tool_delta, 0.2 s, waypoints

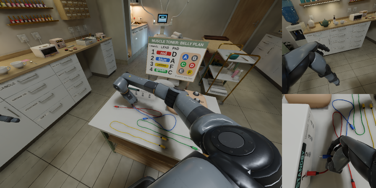R -70 554 552, -9 79 61, 66 50 -56, 1, tips 15 31 108, 24 52 109, 6 45 63, -14 43 56. L -565 328 223, 6 88 48, 97 6 -22, 71, tips 17 13 122, 29 -105 124, 6 -44 75, -13 -40 67. Base. Head -27 42. Camera 594, 0 67 74, 100 0 0

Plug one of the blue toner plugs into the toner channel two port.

R504505519500502506499t503506497i499494496m500500500r500499500 L500500500500500500501t500500500i500500500m500500500r500500500 B500500500 E501500
